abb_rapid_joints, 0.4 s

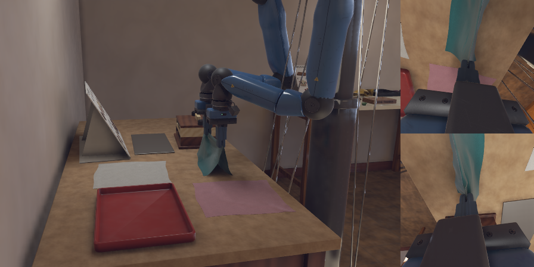R joints 0 -23 126 0 -103 -87, 290 -216 109, 0 0 -100, 100 -5 0, 2. L joints -49 -3 109 0 -106 -44, 299 -37 109, 0 0 -100, -100 5 0, 2. Torso joints 801. Base. Camera 745 1163 460, -29 -93 -24, -96 29 1
T_ROB_R: MoveAbsJ [0.0,-23.1,126.1,-0.1,-103.0,-87.1], vmax, fine, tool0;
T_ROB_R: g_MoveTo 2.3;
T_ROB_L: MoveAbsJ [-48.9,-2.9,108.8,0.1,-105.7,-43.9], vmax, fine, tool0;
T_ROB_L: g_MoveTo 2.1;
Set_torso [801.3];
Set_base [0.0,0.0,0.0];

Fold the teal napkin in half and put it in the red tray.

T_ROB_R: MoveAbsJ [0.0,-22.2,130.9,-0.2,-108.8,-87.2], vmax, fine, tool0;
T_ROB_R: g_MoveTo 0.0;
T_ROB_L: MoveAbsJ [-48.9,-1.9,113.2,0.1,-111.2,-43.9], vmax, fine, tool0;
T_ROB_L: g_MoveTo 4.1;
Set_base [0.1,0.1,0.0];
